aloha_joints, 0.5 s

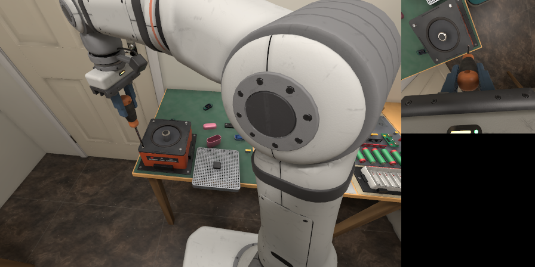R joints -55 13 85 0 83 -19, 345 405 268, 0 0 -100, -96 28 0, 31. Torso joints 352. Base. Head 8 48. Camera 1 160 580, 66 9 -74, 14 -99 0
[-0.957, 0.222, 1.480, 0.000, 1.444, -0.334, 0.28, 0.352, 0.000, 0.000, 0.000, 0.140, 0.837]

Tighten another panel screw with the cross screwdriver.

[-0.952, 0.218, 1.494, -0.004, 1.431, 0.835, 0.20, 0.351, 0.000, 0.000, 0.000, 0.140, 0.838]
